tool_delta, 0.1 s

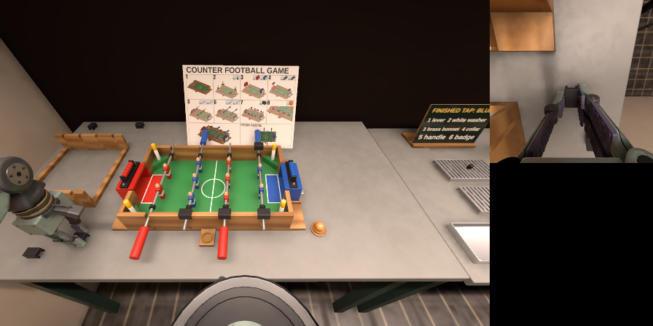R -447 528 237, 0 100 0, -1 0 -100, 20. Base. Head 0 46. Camera 549, 0 72 69, 100 0 0

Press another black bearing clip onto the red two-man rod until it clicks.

R502500476500500500480 B500500500 E500500
